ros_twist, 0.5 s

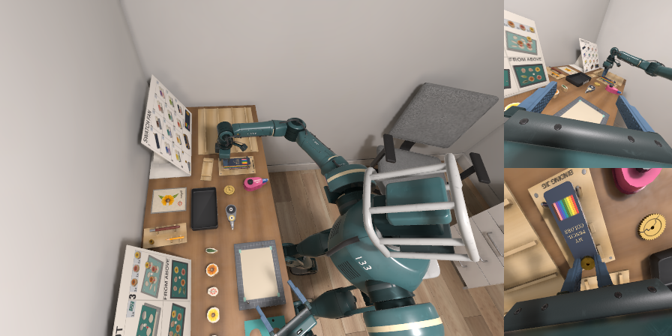R 472 -506 53, 0 0 -100, 14 99 0, 24. L 361 104 186, 46 -89 -7, -88 -46 9, 110. Base. Camera 501 166 1004, -13 -54 -83, -99 13 7

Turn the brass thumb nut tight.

right_twist: {linear: {x: 0.000, y: 0.000, z: 0.000}, angular: {x: 0.00, y: 0.00, z: -0.55}}
right_gripper: {position: 0.014}
left_twist: {linear: {x: 0.000, y: 0.000, z: 0.000}, angular: {x: 0.00, y: 0.00, z: 0.00}}
left_gripper: {position: 0.110}
cmd_vel: {linear: {x: 0.000, y: 0.000}, angular: {z: 0.000}}
